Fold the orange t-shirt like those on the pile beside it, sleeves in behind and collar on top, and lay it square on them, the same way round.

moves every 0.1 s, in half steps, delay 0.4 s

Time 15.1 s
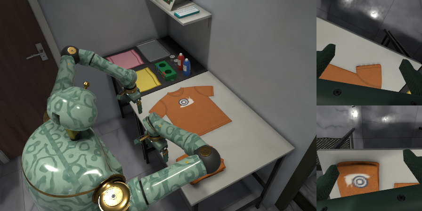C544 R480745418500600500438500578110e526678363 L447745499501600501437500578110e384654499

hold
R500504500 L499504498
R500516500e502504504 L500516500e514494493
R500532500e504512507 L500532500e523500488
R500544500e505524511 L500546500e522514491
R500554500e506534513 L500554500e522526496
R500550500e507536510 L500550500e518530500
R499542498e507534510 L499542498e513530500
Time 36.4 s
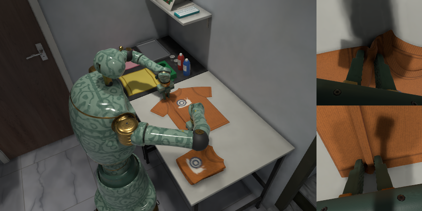C544 R533797482501600500590499545019e527717413 L492796567501600500590500544019e431725604

hold
hold
hold
R502504499499502503495 L498506501501500502495
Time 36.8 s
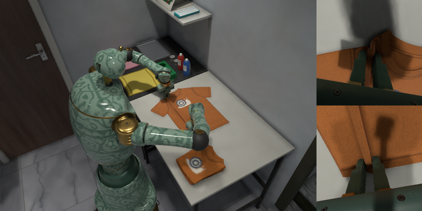C544 R533797482501600500590499545007e527717413 L492796567500600500590500544007e431725604

hold
R499504498500500500500
R499504498
hold
L498506501500500500500
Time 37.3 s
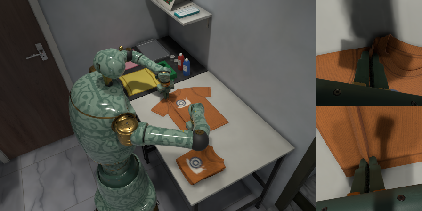C544 R533797482500600500590500544003e527717413 L491796567500600500590500544004e431725604

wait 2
R500494500 L498494501
R499482498 L498482501
R499470498 L500470500
R499464498 L499464498
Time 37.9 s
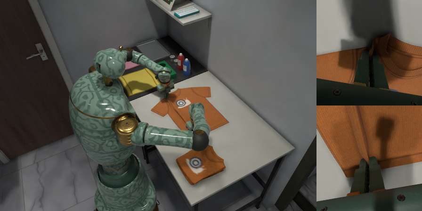C544 R533797482500600501590500544003e527717413 L492796567500600500590500544004e431725604

R500458500 L498456501
R500450500 L498450501
R499446498 L498446501
R498444496 L498444501
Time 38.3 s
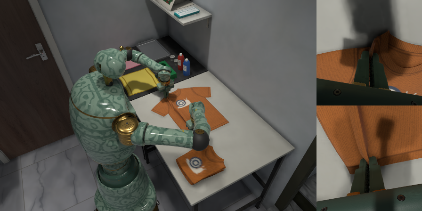C544 R533793482500600500590500544003e527715412 L491793567500600500590500544004e431723604

R499442498 L500442500
R500442500 L500442500e499462503
R500442500 L498442501
R499446498 L498446501
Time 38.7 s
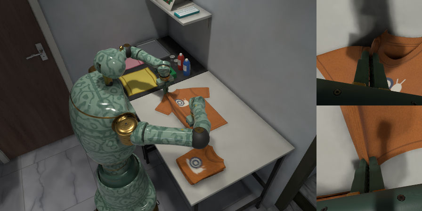C544 R533783482500600501590500544003e526710411 L491782567500600500590500544004e430718605

R499466498 L500466500
hold
hold
hold
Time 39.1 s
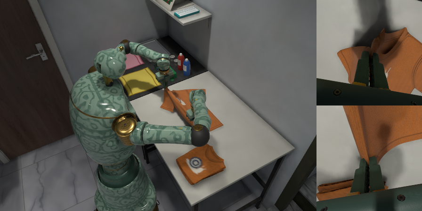C544 R533770482500600501590500544003e526704409 L491770568500600500590500544004e429711606

hold
hold
hold
hold
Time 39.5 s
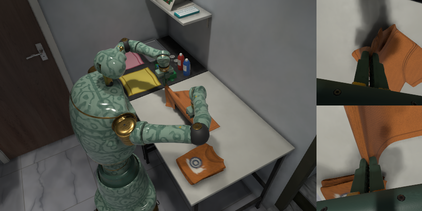C544 R533766482500600500590500544003e525701409 L491766568500600500590500544004e430708605

hold
hold
R497488499 L495488498
R495478498 L494478496
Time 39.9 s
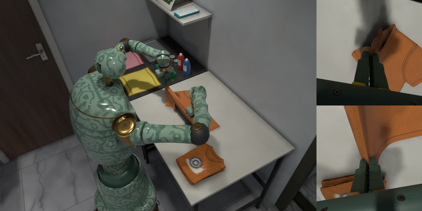C544 R533766482500600500590500544003e525702409 L491766568500600500590500544004e430708605

R491470496 L492470497
R491468496 L492468497
R491464496 L491466496501500502500
R490464494 L489462496
R487462493 L486460494
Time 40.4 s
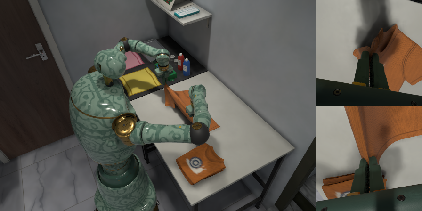C544 R533763481500600500590500544003e525700409 L491763567500600500590500544004e429707606

R483460493 L485460492
R480458492 L482460491
R479460488 L478458491
R475460486 L474458488
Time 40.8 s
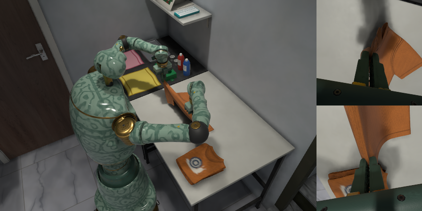C544 R531756480500600500590500544003e524697408 L489755566500600500590500544004e428703606

R471460486 L471460486
R468460485 L468460485
R465460484 L465462484
R464462482 L464462482
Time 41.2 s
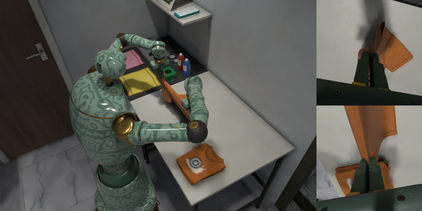C544 R527747478500600500590500544003e523693405 L485746564500600500590500544004e426699606

R462464481 L462464481
R461466479 L460466482
R459466480 L460466482
R460466482e486478485 L459466480
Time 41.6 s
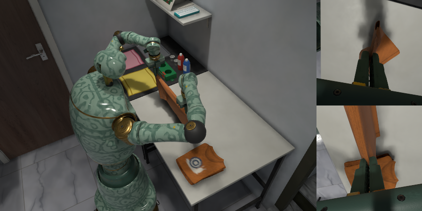C544 R520739475500600500590499544003e520689402 L478738561500600500590500544004e423695606

R462470481 L462468481
R462470481 L462470481
R462470481 L462470481
R464470482 L464470482
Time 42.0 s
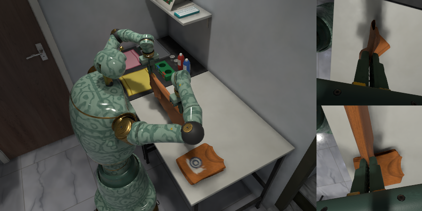C544 R511731471500600500590499544003e518685399 L469731557500600500590500544004e419692607

R464472482 L465470484
R465472484 L466472486
R468472485 L468474485
R471474486 L471474486
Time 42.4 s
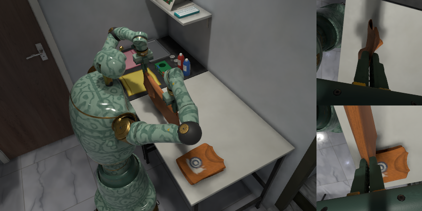C544 R503725467500600500590499544003e515682396 L461724553500600500590500544004e417688606

R473476487 L473474487
R476476487 L474476488
R477476489 L477476489
R479480490 L479478490
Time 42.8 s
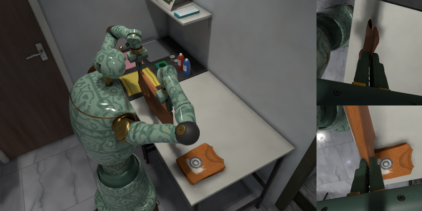C544 R496719463500600500590500544003e513679394 L454718549500600500590500544004e415685606

R482484491 L482482491
R490490494 L488490495
hold
hold
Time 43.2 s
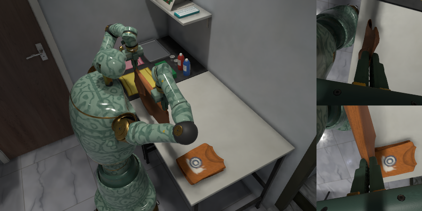C544 R491714461500600500590500544003e511677393 L449713547500600500590500544004e413683605

hold
hold
hold
hold
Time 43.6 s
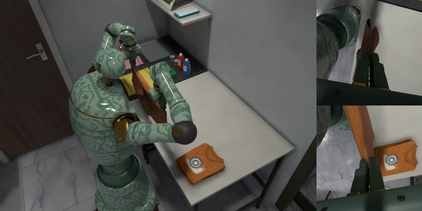C544 R489712460500600500590500544003e510676392 L447711546500600500590500544004e413681605

hold
hold
hold
hold
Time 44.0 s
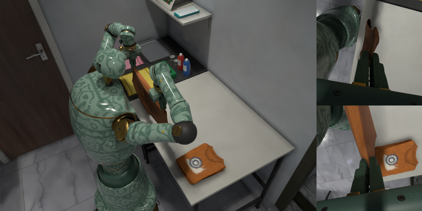C544 R489712460500600500590500544003e510676392 L447711546500600500590500544004e413681605

hold
hold
hold
hold
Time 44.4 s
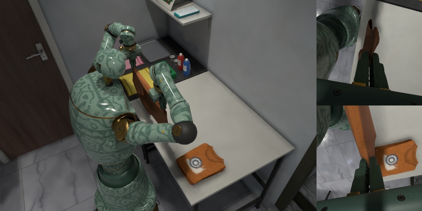C544 R489712460500600500590500544003e510676392 L447711546500600500590500544004e413681605

hold
hold
hold
hold
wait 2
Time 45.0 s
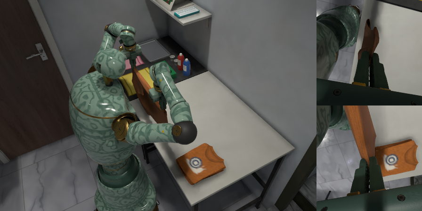C544 R489712460500600500590500544003e510676392 L447711546500600500590500544004e413681605

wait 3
R497498499
R494498496 L494498496
R488498495 L488496495
R482498491 L482496491
R479496488 L477496489
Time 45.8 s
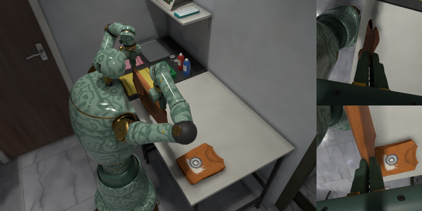C544 R489712460500600500590500544003e510676392 L447711546500600500590500544004e413681605

R477496489 L477498489
R479500488 L479500490
R482502491 L483500493e493494499
R488502495 L488502495
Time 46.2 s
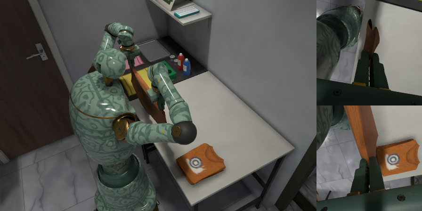C544 R487712459500600500590500544003e510676392 L445711545500600500590500544004e413681605

R503506501 L500506500
R514510506 L514512506
R523514511 L526514512
R529516513 L529516513
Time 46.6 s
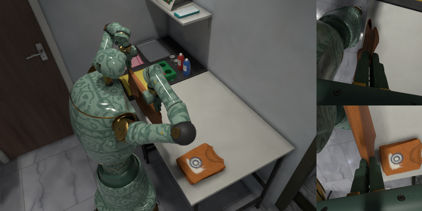C544 R483712457500600500590500544003e509675391 L441711543500600500590500544004e412680605

R529518514 L528518515
R530520516 L530520516
R533524517 L533524517
R537526515 L535526516
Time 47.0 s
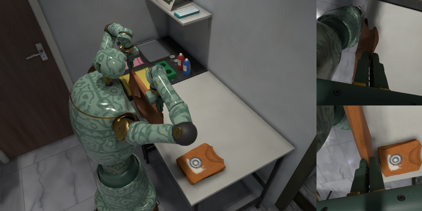C544 R486714458499600500590500544003e510676392 L444714544499600500590501544004e412682605

R537528515 L536528518
R538528517 L536530518
R537530520e508508507 L536530518
R538532519 L538532517
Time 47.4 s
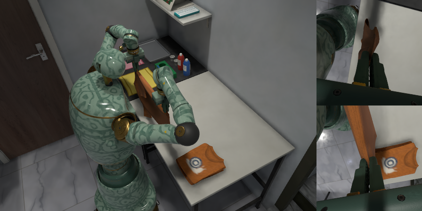C544 R493719462499600500590501544003e512679393 L451719548499600500590501544004e414685606

R538534519 L538534519
R538536517 L538536519
R538536517 L538536519
R538534519 L538536517
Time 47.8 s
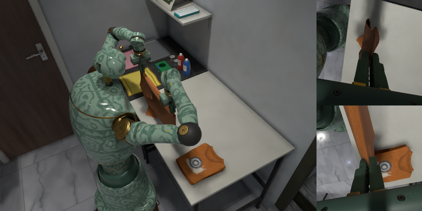C544 R502726466499600500590501544003e515682395 L459725552499600500590501544004e416688607

R538534519 L536534518
R538534517 L536534518
R536534518 L536534518
R535534516 L536534518
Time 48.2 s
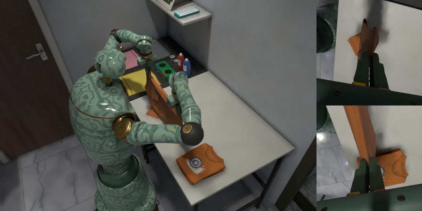C544 R510734470499600500590501544003e517685397 L468733556499600500590501544004e419692607

R535532516 L535532516
R532530515 L532530515
R529528514 L529528514
R529526513 L527526513
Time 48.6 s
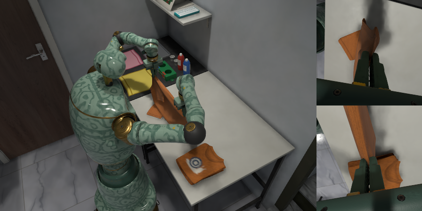C544 R518742474500600500590500544003e520689401 L476741560499600500590501544004e422696607

R526524512 L526526512
R524522513 L523522511
R521520510 L521520510
R517516507 L518516509
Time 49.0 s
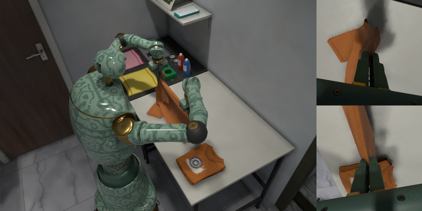C544 R525749478500600500590500544003e522692404 L483748564499600500590501544004e425699606

R511508504 L509510504
hold
hold
hold
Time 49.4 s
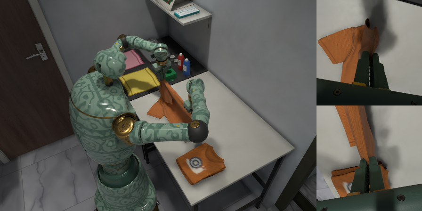C544 R530753480500600500590500544003e523694407 L488753566499600500590501544004e428702606

hold
hold
L498498501
R497498499 L498496501
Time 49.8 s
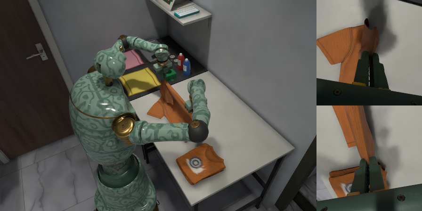C544 R531754481500600500590500544003e524695408 L489754566500600500590500544004e428703605

hold
hold
hold
hold
hold
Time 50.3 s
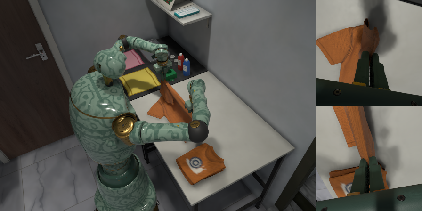C544 R531754481500600500590500544003e524695408 L489754567500600500590500544004e428702605

hold
R508506503 L506508504
R517516507 L515516508
R524524513 L523522511
R527524513 L527524513
R529526513 L529528514
R531530513 L529530514
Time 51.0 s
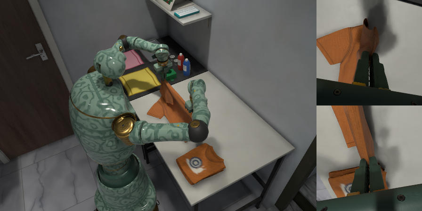C544 R532755481500600500590500544003e524695408 L490755567500600500590500544004e429703605

R535534516 L532534515
R536534518 L536536518
R538536517 L538536517
R538538517 L538536517
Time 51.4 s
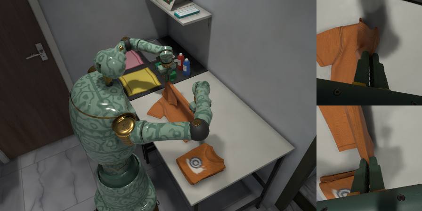C544 R538761484500600500590500544003e525698412 L496760570499600500590501544004e432705604

R538540517 L538538519
R538538517 L538540519
R538538519 L537540520
R538538519 L536540518
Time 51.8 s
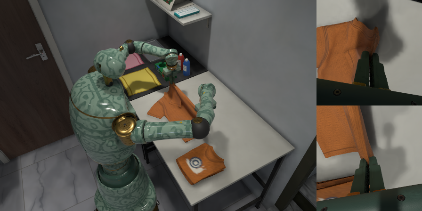C544 R546769488499600500590501544003e527702418 L504768574499600500590501544004e437709601

R538538517 L536538518
R537536515 L535536516
R534534514 L532534515
R532532515499500498500 L532534515
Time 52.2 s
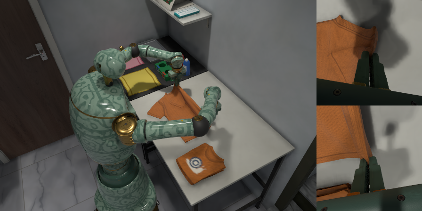C544 R555778492499600500590501544003e528707425 L513777578499600500590501544004e443714598

R529530514 L529530514
R526528512 L526528512
R523524511 L523524511
R518518509 L518518509
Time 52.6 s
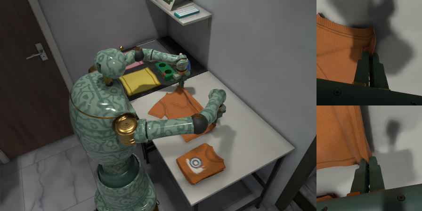C544 R562786496499600500590501544003e528713433 L520785582499600500590501544004e449719592

R510510506 L510510506
R503502501
hold
hold
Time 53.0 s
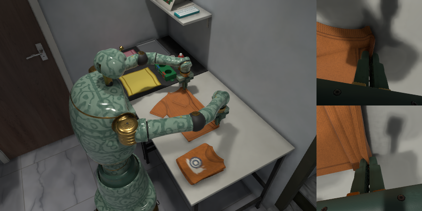C544 R568792499499600500590501544003e526718441 L526791584499600500590501544004e454723586

R503498501500500500510 L503498501500500500510
R506498504500500500524 L506498504500500500524
R509498504 L508498503
R509498504500500500514 L508496503500500500514
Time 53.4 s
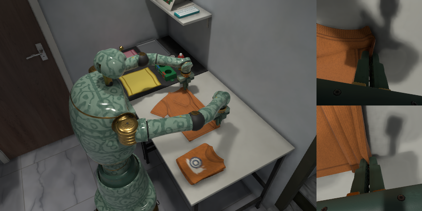C544 R569793499500600500590500544003e526719443 L527792585500600500590500544004e456724584

R509496504 L509494504
R509492504500500500504 L509494504500500500504
R507486505 L508488503
R506480504 L506478504
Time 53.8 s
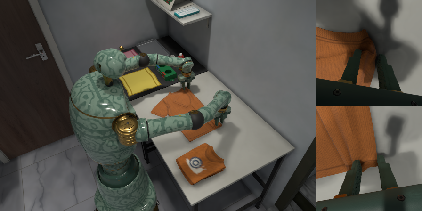C544 R570793500500600500590500544040e525720445 L528792586500600500590500544041e457724583

R502468499 L503466501
R496460497 L497460499
R496472497 L495472498
R497488499
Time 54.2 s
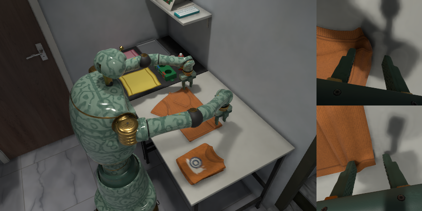C544 R572791501499600500590501544045e524720448 L530790587499600500590501544046e459723580

hold
L500500500
hold
R497498499 L496496497
